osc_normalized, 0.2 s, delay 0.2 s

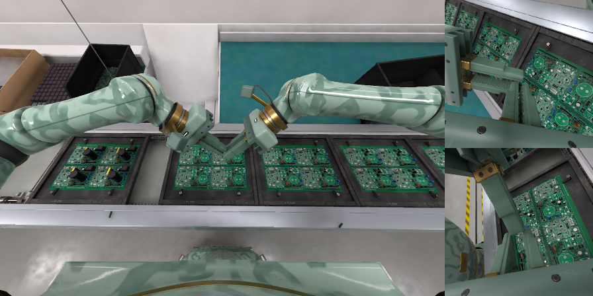R 416 -17 159, -23 71 -67, 94 -2 -34, 17. L 419 7 169, -7 -70 -71, -24 70 -67, 4. Base. Head 0 57. Camera 211 0 496, 54 0 -84, 0 -100 0

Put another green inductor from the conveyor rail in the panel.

[0.013, -0.037, 0.038, 0.000, 0.000, 0.000, 0.54, -0.002, 0.001, 0.002, 0.000, 0.000, 0.000, 1.00, 0.000, 0.000, 0.000, 0.000, 0.000]
